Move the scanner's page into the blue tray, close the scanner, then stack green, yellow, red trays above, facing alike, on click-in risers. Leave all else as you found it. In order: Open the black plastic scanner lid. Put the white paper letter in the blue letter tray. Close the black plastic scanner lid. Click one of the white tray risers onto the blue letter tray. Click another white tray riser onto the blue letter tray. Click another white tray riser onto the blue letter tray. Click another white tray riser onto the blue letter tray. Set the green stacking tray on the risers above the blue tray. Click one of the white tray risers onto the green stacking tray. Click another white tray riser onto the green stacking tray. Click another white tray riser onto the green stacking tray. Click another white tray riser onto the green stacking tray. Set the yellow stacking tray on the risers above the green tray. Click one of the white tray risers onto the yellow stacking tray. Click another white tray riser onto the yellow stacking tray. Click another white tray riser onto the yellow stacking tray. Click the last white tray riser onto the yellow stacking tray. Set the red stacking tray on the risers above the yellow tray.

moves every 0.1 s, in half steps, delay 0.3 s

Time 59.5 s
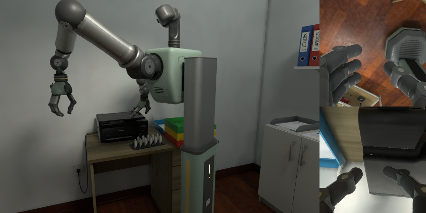C511 R465595651490585551410515459028t500476645i523602629m500522647r477602629e511487654 L383555489500600500562500579031t500525645i523477646m500476647r477477646e427458434

R485560418e425544426
R487570423501498498500e439564434
R489574427501498498500
R493562440501498498500
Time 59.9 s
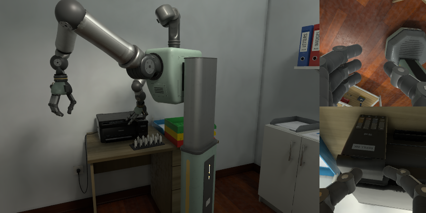C511 R461602630493585552411518458028t500476645i523602629m500522647r477602629e488487635 L383555489500600500562500578031t500525645i523477646m500476647r477477646e427458434

R493548452
R497528473
R501508491
hold
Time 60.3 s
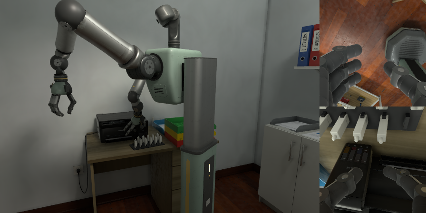C511 R458619614494585553412521457028t500476645i523602629m500522647r477602629e477501621 L383555489500600500562500578031t500525645i523477646m500476647r477477646e427458434

hold
hold
hold
R503498502
